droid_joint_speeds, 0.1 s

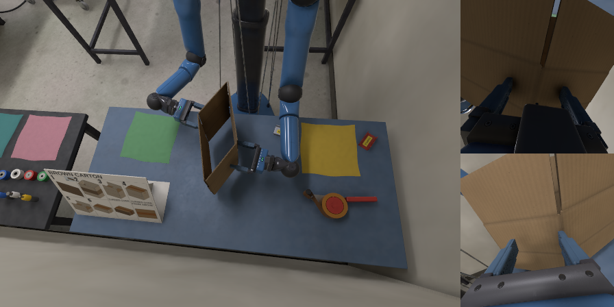R joints 16 -1 106 82 -103 108, 433 -90 209, 8 98 -18, 99 -10 -8, 78. L joints 10 25 61 90 -103 87, 563 84 198, -4 -100 2, 100 -4 -2, 94. Torso joints 702. Base. Camera 860 183 1067, -32 -14 -94, -23 97 -6

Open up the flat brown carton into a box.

[0.00, 0.01, -0.01, 0.00, 0.00, 0.00, 0.16, 0.00, 0.01, -0.02, 0.00, 0.00, -0.01, 0.00, 0.000, -0.001, 0.036, -0.06]
